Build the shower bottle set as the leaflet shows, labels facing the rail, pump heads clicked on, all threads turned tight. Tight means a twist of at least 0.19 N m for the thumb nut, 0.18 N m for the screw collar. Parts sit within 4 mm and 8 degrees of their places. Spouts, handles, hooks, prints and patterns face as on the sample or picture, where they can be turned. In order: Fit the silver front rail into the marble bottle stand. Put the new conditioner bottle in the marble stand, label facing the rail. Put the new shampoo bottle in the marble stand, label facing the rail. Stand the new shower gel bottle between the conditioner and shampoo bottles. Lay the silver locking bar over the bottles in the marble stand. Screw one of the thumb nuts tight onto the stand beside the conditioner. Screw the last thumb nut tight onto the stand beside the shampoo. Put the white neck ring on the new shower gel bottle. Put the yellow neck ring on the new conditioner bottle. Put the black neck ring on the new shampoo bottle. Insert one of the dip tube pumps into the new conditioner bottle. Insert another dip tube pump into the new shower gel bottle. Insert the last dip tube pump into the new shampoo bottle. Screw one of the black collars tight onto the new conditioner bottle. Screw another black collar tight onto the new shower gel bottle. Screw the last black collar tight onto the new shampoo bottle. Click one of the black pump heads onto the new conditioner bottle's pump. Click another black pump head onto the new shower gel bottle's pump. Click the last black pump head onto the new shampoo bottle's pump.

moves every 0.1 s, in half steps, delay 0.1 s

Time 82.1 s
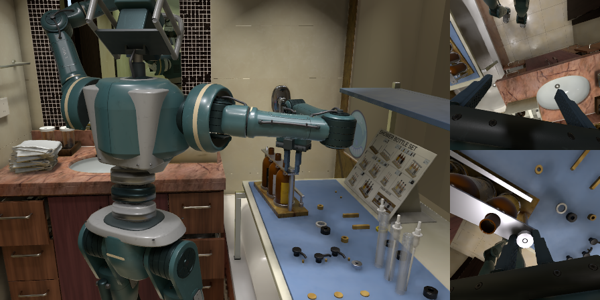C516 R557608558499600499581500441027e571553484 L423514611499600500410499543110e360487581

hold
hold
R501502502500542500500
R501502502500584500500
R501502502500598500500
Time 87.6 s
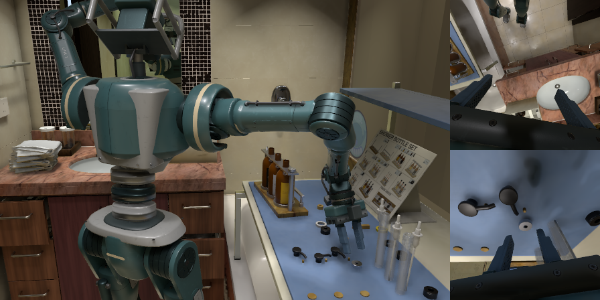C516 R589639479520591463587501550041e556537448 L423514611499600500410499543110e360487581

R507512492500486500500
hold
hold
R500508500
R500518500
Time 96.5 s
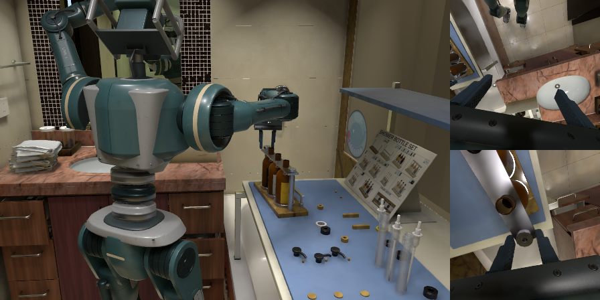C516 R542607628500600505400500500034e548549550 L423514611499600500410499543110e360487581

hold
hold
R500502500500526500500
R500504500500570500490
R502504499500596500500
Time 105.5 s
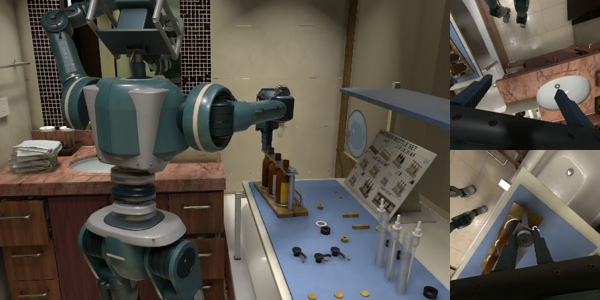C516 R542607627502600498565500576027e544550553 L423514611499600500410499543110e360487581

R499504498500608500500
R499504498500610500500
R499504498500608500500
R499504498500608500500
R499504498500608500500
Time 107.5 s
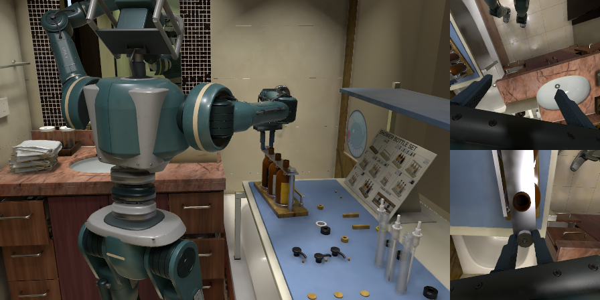C516 R542608628499600502406500465027e546551551 L423514611499600500410499543110e360487581

hold
R500500500
hold
R501502502500490500500
R500500500500452500500
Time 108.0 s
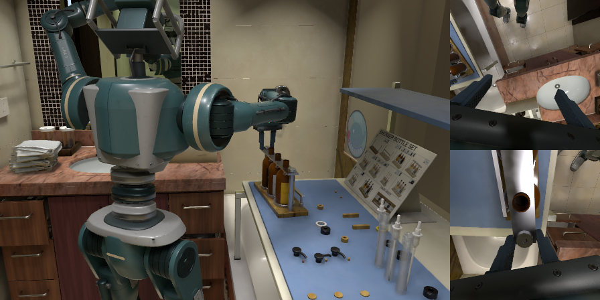C516 R542608627499600502406500465037e546551551 L423514611499600500410499543110e360487581

R499500498500416500500
R500500500499400498500
R500500500499398498500
R498500501499398498500
R500500500500398500500
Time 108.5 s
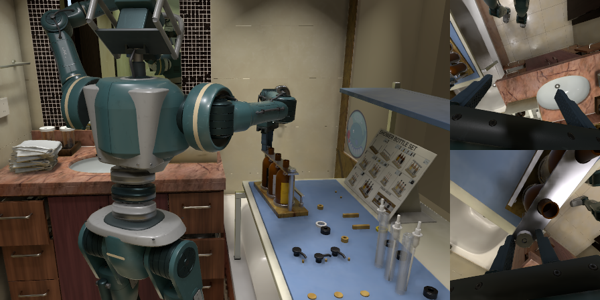C516 R542608627499600500455500411037e546551551 L423514611499600500410499543110e360487581

R500500500500398500500
R500500500500398500500
R500500500500398500500
R502498499500398500500
R502498499500398500500
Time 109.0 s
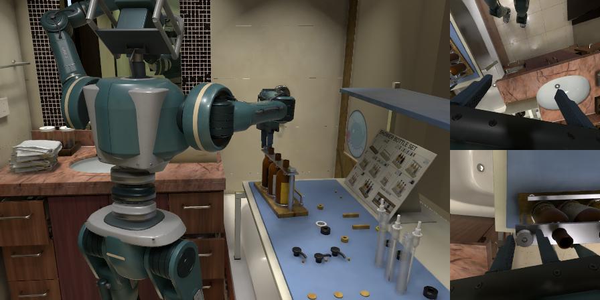C516 R542608627499600499548500412037e545551552 L423514611499600500410499543110e360487581

R500500500500400500500
R500500500500400500500
R500500500500398500500
R500500500500396500500
R500500500500398500500
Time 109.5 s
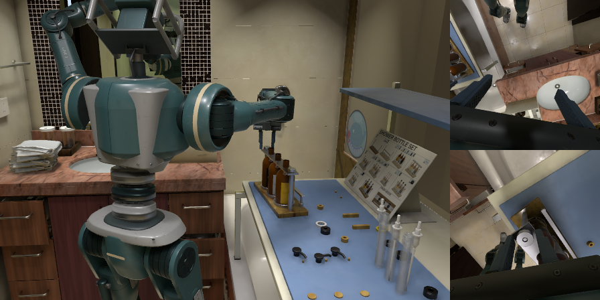C516 R542608627500600498600500490037e545551552 L423514611499600500410499543110e360487581

R500500500500398500500
R501500502500396500500
R501500502500398500500
R500500500501398502500
R502500499501398502500
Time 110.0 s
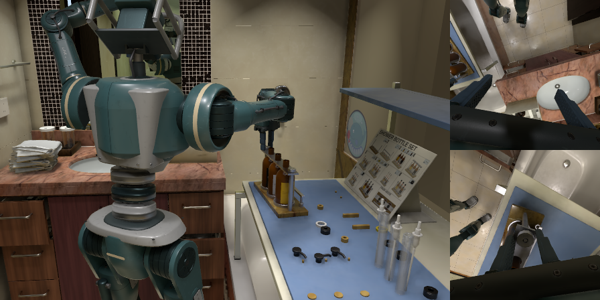C516 R542608627501600499564500577037e545550552 L423514611499600500410499543110e360487581

R500500500500400500500
R498500501500398500500
R498500501500398500500
R500500500500396500500
R500500500500398500500
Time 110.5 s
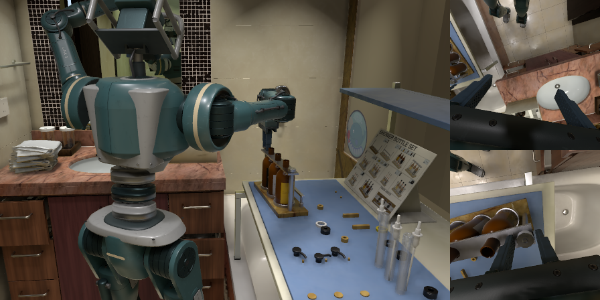C516 R542608627501600500472500596037e546550552 L423514611499600500410499543110e360487581

R500500500500398500500
R500500500500408500500
R500500500500444500500
hold
hold
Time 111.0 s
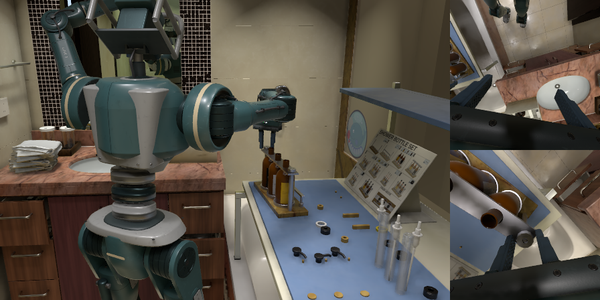C516 R542608627500600501411500545037e546550551 L423514611499600500410499543110e360487581

R500500500500500500482
hold
hold
hold
R500500500500502500500
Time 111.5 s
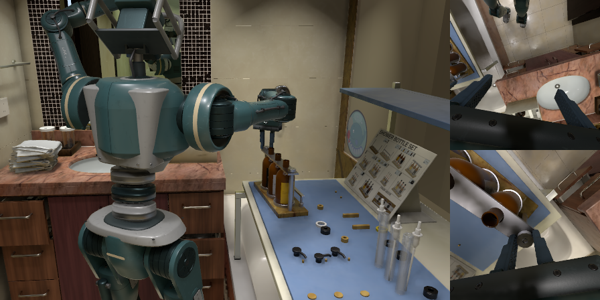C516 R542608627500600501410500544027e546550551 L423514611499600500410499543110e360487581

R500502500500530500500
R500504500500572500500
R498504501500600500500
R498504501500606500500
R498504501500608500500
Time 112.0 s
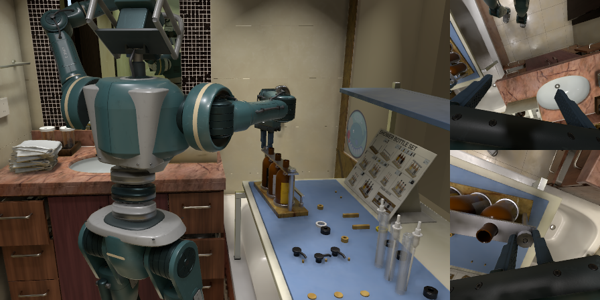C516 R542608627501600501448500585027e546550552 L423514611499600500410499543110e360487581

R500504500500608500500
R500504500500608500500
R500504500500606500500
R500504500500606500500
R500504500500608500500
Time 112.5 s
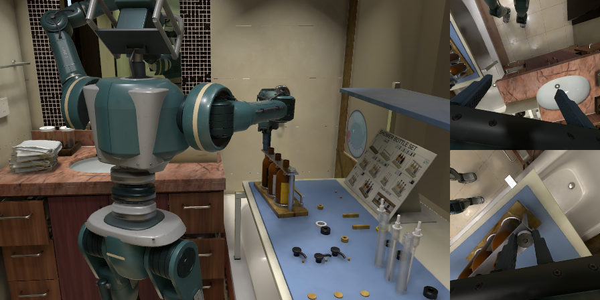C516 R542608628501600500545500589027e545551552 L423514611499600500410499543110e360487581

R500504500500608500500
R500504500500608500500
R500504500500608500500
R500504500500608500500
R500504500500608500500
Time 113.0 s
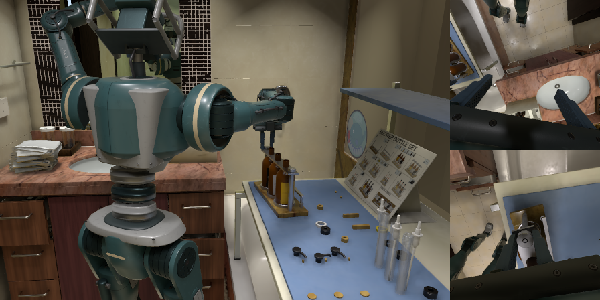C516 R542608628501600499600500507027e545551553 L423514611499600500410499543110e360487581

R500504500500608500500
R500504500500610500500
R500504500500608500500
R500504500500608500500
R500504500500608500500
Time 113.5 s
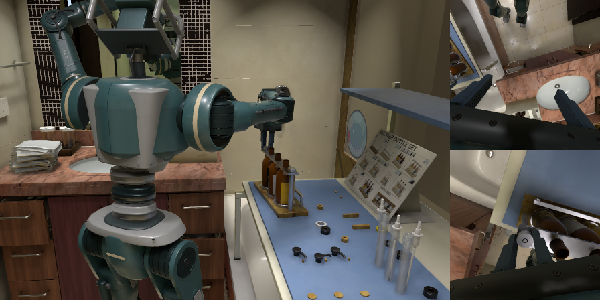C516 R542608628500600499558500418027e545551553 L423514611499600500410499543110e360487581

R500504500500606500500
R500504500500608500500
R500504500500592500500
R500504500500566500500
R500504500500542500500
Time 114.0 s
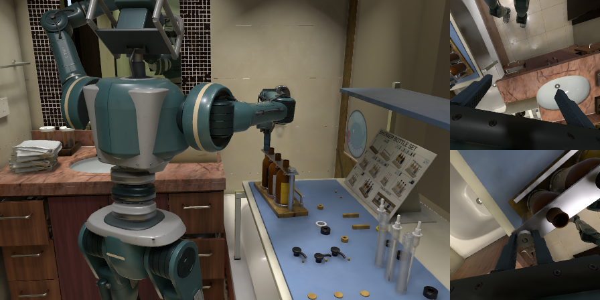C516 R542608627499600500471500404027e545552552 L423514611499600500410499543110e360487581

hold
hold
R502504499500504500523
hold
hold
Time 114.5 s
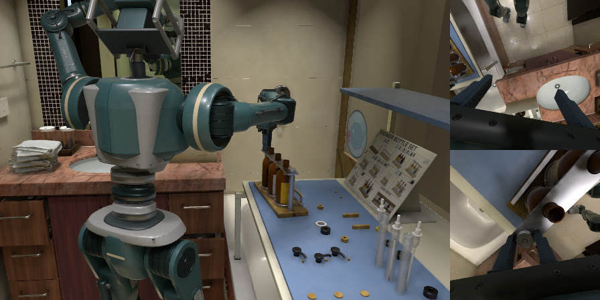C516 R542608627499600500459500409037e545552552 L423514611499600500410499543110e360487581

hold
hold
R500488500500496500500
R502468499500492500500
R506456493500486500500
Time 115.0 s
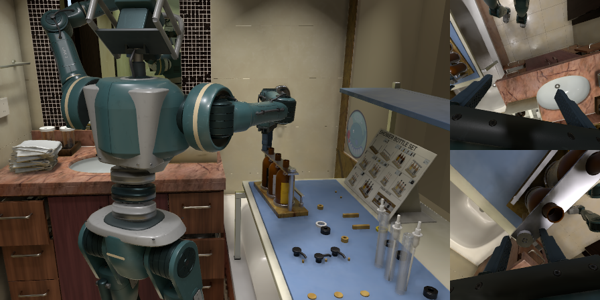C516 R542607627499600500460500408050e546552552 L423514611499600500410499543110e360487581

R512454483500478500500
R523462469500470500500
R533476456500466500500e541484459
R541488446500466500500e548488451
R546498437498464501500
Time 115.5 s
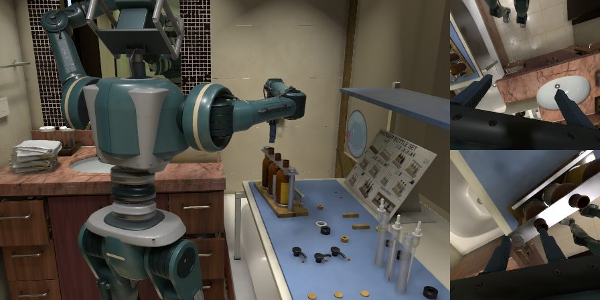C516 R548597619500600500485500401050e552547545 L423514611499600500410500543110e360487581

R549508429498464501500
R551516424500464500500
R553520418500462500500
R551524415500464500500
R550528413500464500500
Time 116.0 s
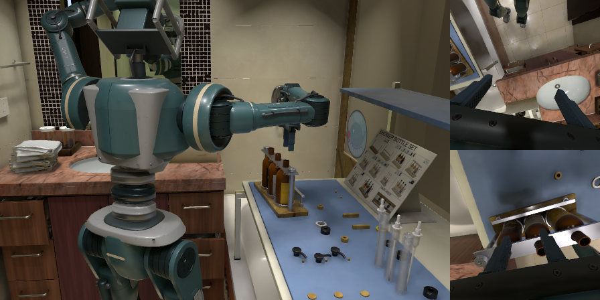C516 R561600598500600500520500402050e565548525 L423514611499600500410500543110e360487581

R547530412498464501500
R545534411498464501500
R542538410500464500500
R539544409500466500500
R536548411500466500500
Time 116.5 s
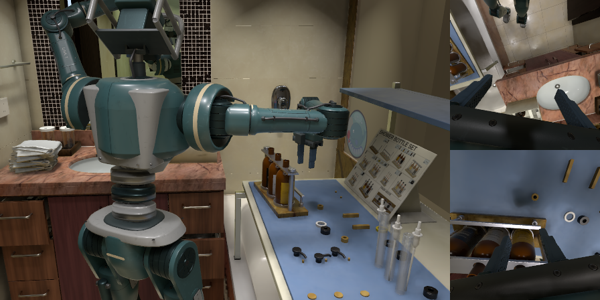C516 R573610573499600500552500415050e571551500 L423514611499600500410500543110e360487581

R530552413500466500500
R527558415500466500500
R520566420500468500500
R513574423499470498500
R507574435499474498500
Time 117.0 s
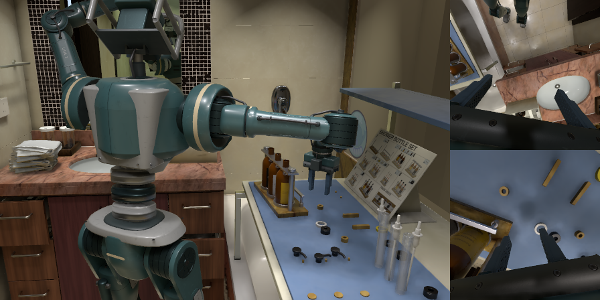C516 R580626549499600500576500435050e570552478 L423514611499600500410500543110e360487581

R504572447498478501500
R501562464500482500500
R499546478500486500500
R498526490
R499510498500498500500
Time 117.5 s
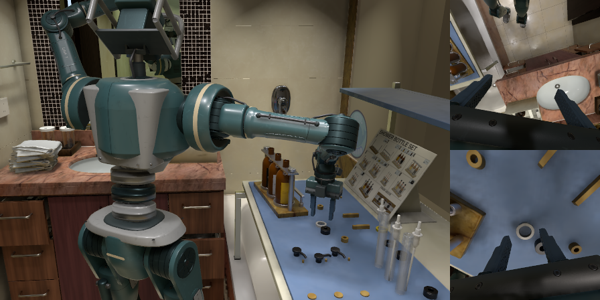C516 R580643538499600499586500450050e568553472 L423514611499600500410499543110e360487581

R500502500
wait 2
R500506500
R500514500
R500520500
R501522502
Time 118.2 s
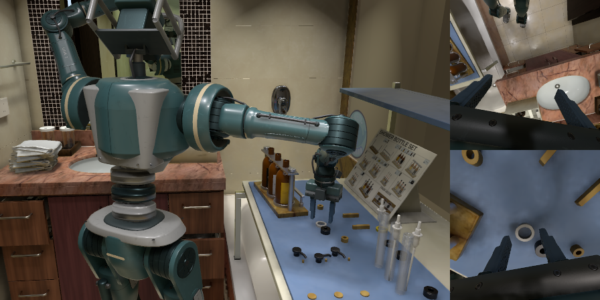C516 R580645538499600499587500450050e569554472 L423514611499600500410499543110e360487581

R500520500
R500514500
R500506500
hold
hold
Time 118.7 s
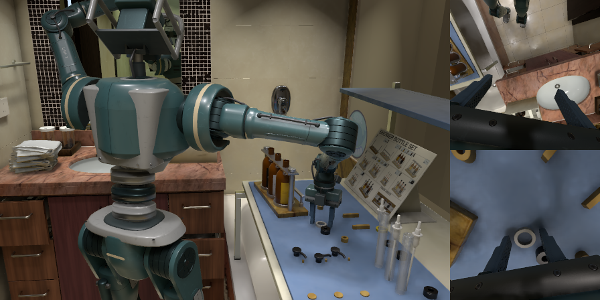C516 R580649538499600499587500450050e569555474 L423514611499600500410499543110e360487581

R500500500500500500482
hold
hold
hold
R500496500
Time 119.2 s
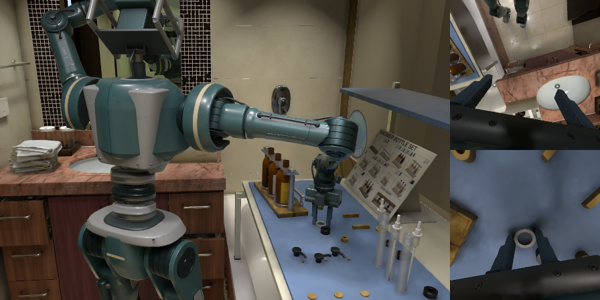C516 R580649538499600499587500450035e569555474 L423514611499600500410499543110e360487581

R498480501
R500460504
R499438512
R497424521
R497418537
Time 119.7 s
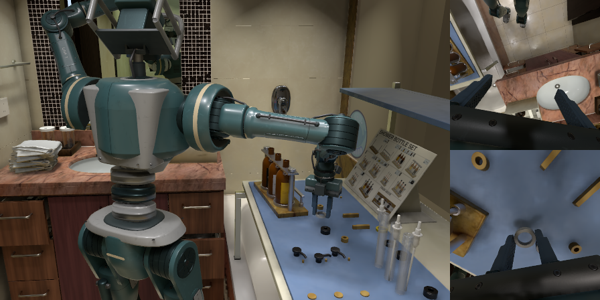C516 R580638540500600500587500450035e568553472 L423514611499600500410499543110e360487581

R497420550
R494422562e511492543
R492426568
R488426569
R481432568
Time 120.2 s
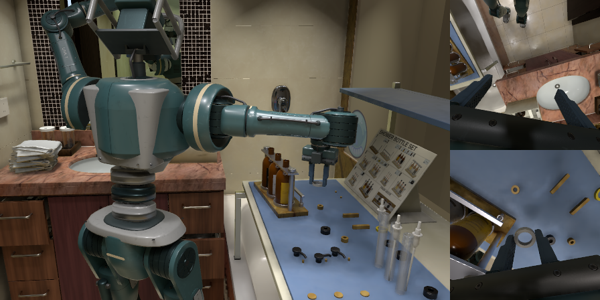C516 R579616556500600499587500450035e570551480 L423514611499600500410499543110e360487581

R470436569
R459442569
R448450568
R439460568
R433472569e491488575
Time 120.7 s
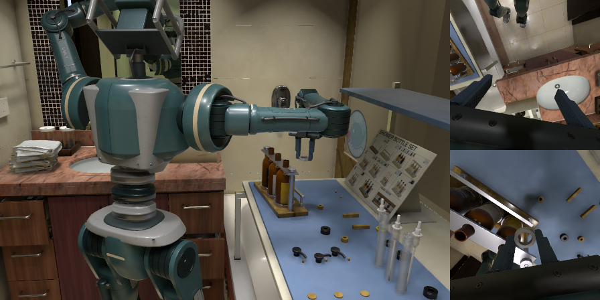C516 R568600575500600499587500450035e572549498 L423514611499600500410499543110e360487581

R431482565e486490570
R434492557e481494564
R446500545
R461508531
R476512520
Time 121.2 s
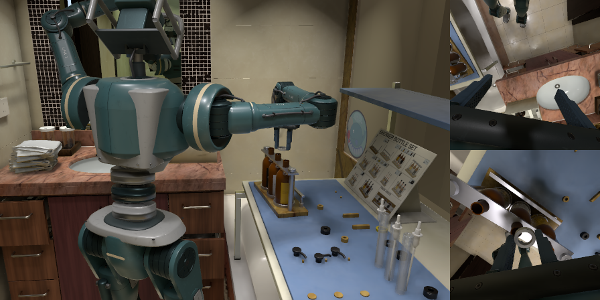C516 R552597591500600499587499450035e568547516 L423514611499600500410499543110e360487581

R491508509
hold
hold
hold
R498508501
R498516501
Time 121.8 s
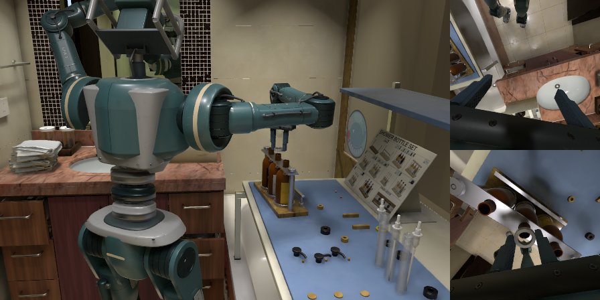C516 R550599593500600499587500450035e567548519 L423514611499600500410499543110e360487581

R497522499502500499500
R499526498
R502528499
R500526500
R500522500
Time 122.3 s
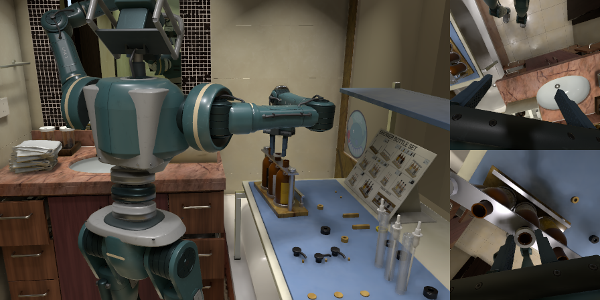C516 R549605593500600500587500450035e567550519 L423514611499600500410499543110e360487581

R500514500
R500508500
R500502500
hold
hold
R500502500500500500515
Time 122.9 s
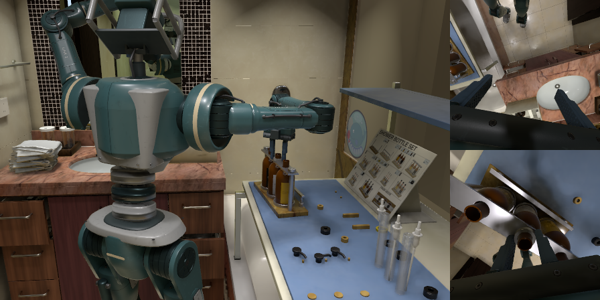C516 R549608593500600500587500450035e567552519 L423514611499600500410499543110e360487581

hold
R500500500
hold
R502490499
R504472498
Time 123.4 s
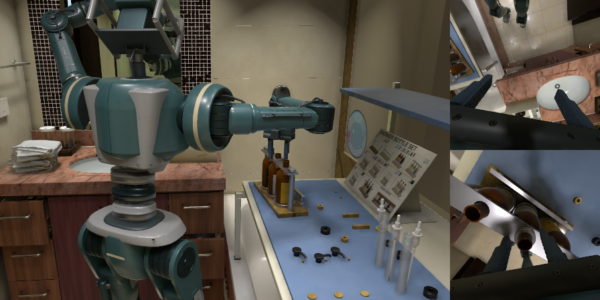C516 R549608593500600500587500450050e567552519 L423514611499600500410499543110e360487581

R509460496
R518458492500502500500
R531468481
R544480471500504500500
R556494459500508500500
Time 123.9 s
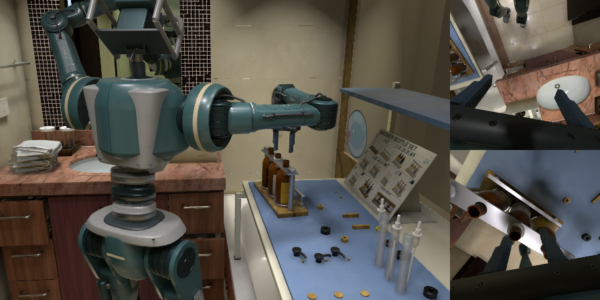C516 R555599589500600500586500449050e569548516 L423514611499600500410499543110e360487581

R567508445500510500500
R572522436500514500500
R570530432500516500500
R567534430500516500500
R564540429500516500500
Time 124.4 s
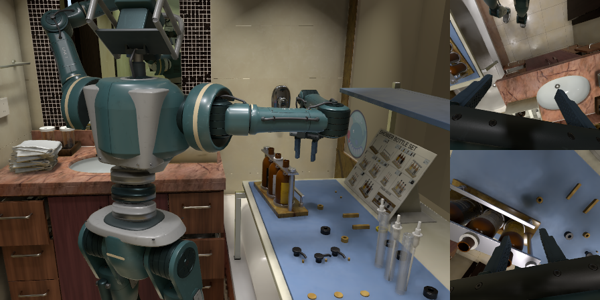C516 R573603573500600500579500439050e572550499 L423514611499600500410500543110e360487581

R562542429498518501500
R560544430498520501500
R560546430500520500500
R560546430500520500500
R561546432499520498500
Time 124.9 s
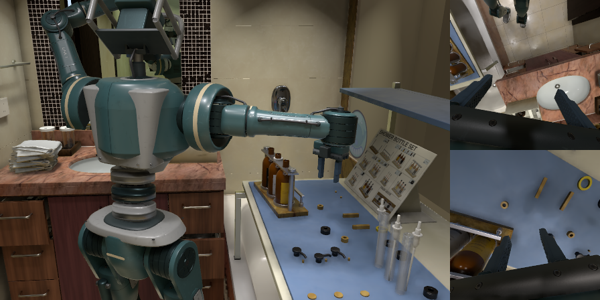C516 R589615553499600500567500425050e571551481 L423514611499600500410500543110e360487581

R563548436499520498500
R567550440500520500500
R571550445500520500500
R575550452500518500500
R577552462500516500500
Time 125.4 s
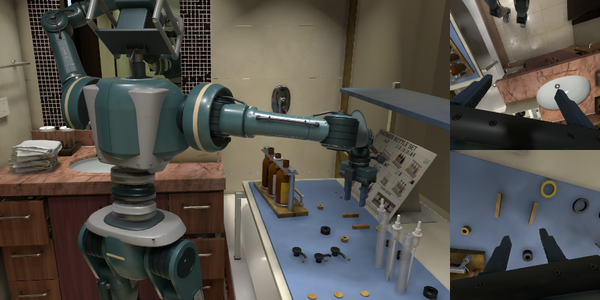C516 R608629535499600500551500414050e569552474 L423514611499600500410499543110e360487581

R579550475499512498500e507516543
R572544489501508497500
R556534498501506497500
R538530500
R520520504
